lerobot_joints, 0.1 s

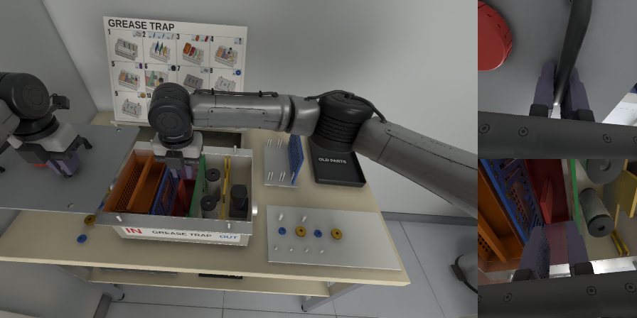R joints 79 0 -81 70 77 -95 101, 556 89 198, 0 0 -100, -53 -85 0, 22. L joints 83 37 -79 65 82 -94 -5, 659 315 227, 0 1 -100, -53 -85 -1, 12. Torso joints 375. Base. Camera 213 156 615, 56 -36 -75, -49 -87 6
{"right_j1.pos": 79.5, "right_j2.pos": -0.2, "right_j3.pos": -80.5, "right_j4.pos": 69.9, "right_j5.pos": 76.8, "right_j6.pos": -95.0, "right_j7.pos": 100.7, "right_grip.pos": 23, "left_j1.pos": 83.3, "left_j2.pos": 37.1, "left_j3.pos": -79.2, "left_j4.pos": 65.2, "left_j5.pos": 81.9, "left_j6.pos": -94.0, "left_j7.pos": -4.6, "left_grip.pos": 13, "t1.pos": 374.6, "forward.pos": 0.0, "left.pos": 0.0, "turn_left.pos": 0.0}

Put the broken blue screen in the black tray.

{"right_j1.pos": 79.5, "right_j2.pos": -0.2, "right_j3.pos": -80.5, "right_j4.pos": 69.7, "right_j5.pos": 76.8, "right_j6.pos": -95.0, "right_j7.pos": 100.6, "right_grip.pos": 23, "left_j1.pos": 83.5, "left_j2.pos": 37.3, "left_j3.pos": -79.3, "left_j4.pos": 66.0, "left_j5.pos": 81.1, "left_j6.pos": -93.6, "left_j7.pos": -4.0, "left_grip.pos": 0, "t1.pos": 374.8, "forward.pos": 0.1, "left.pos": 0.0, "turn_left.pos": 0.0}
